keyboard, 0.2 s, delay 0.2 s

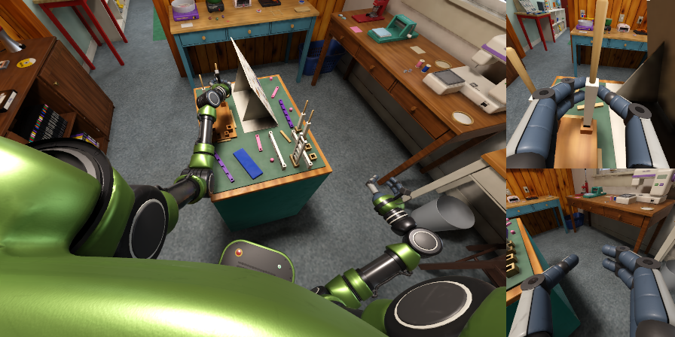R 489 600 287, 36 27 89, 93 -2 -37, 34, tips 0 -26 145, 12 25 146, -12 25 146. L -173 566 819, -26 30 92, 96 1 27, 11, tips 0 15 145, 12 -13 147, -12 -13 147. Base. Camera 735, 0 87 49, 100 0 0

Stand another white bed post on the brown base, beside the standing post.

R> x1 L> d1 f7 x11
